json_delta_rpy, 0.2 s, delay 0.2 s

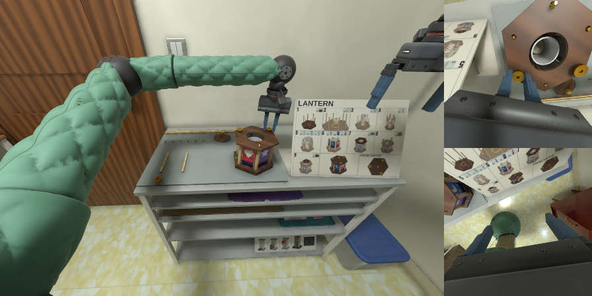R 561 -356 321, 0 0 -100, 0 -100 0, 110. L 711 -92 158, 0 0 -100, 16 99 0, 24. Base. Camera 148 10 446, 80 14 -59, 16 -99 0

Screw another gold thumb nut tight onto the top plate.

{"left": {"rotation": {"roll": -0.1, "pitch": 0.0, "yaw": -24.1}, "grip": 0.16}}
